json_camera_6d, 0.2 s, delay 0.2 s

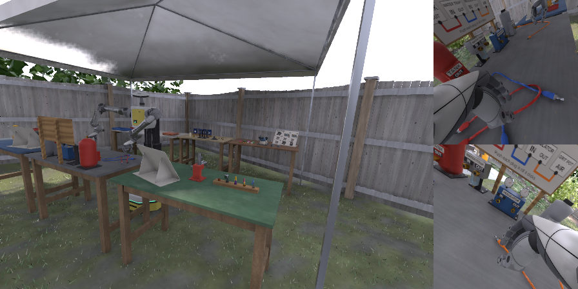R -1543 -7 2259, 4 99 12, -39 12 -91, 22, tips 15 32 134, 26 70 135, 6 70 135, -11 43 71. L -1002 79 2046, -10 92 38, 94 -4 35, 24, tips 15 -31 134, 26 -71 136, 7 -71 135, -11 -43 71. Base. Camera 586, 4 -98 -19
{"right": {"position": [-1.543, -0.007, 2.259], "rotation": [0.919, 0.008, -0.393, -0.391, 0.122, -0.912], "gripper": 0.022, "thumb": [0.015, 0.032, 0.134], "index": [0.026, 0.070, 0.135], "middle": [0.006, 0.070, 0.135], "ring": [-0.011, 0.043, 0.071]}, "left": {"position": [-1.002, 0.079, 2.046], "rotation": [-0.340, -0.389, 0.856, 0.935, -0.044, 0.351], "gripper": 0.024, "thumb": [0.015, -0.031, 0.134], "index": [0.026, -0.071, 0.136], "middle": [0.007, -0.071, 0.135], "ring": [-0.011, -0.043, 0.071]}, "base": [0.000, 0.000, 0.000]}

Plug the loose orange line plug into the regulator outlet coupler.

{"right": {"position": [-1.536, 0.012, 2.267], "rotation": [0.934, -0.020, -0.356, -0.348, 0.172, -0.922], "gripper": 0.022, "thumb": [0.015, 0.032, 0.134], "index": [0.026, 0.070, 0.135], "middle": [0.006, 0.070, 0.135], "ring": [-0.011, 0.044, 0.070]}, "left": {"position": [-1.002, 0.079, 2.046], "rotation": [-0.340, -0.389, 0.856, 0.935, -0.043, 0.351], "gripper": 0.024, "thumb": [0.016, -0.030, 0.134], "index": [0.026, -0.070, 0.136], "middle": [0.007, -0.071, 0.136], "ring": [-0.011, -0.044, 0.071]}, "base": [0.000, 0.000, 0.000]}
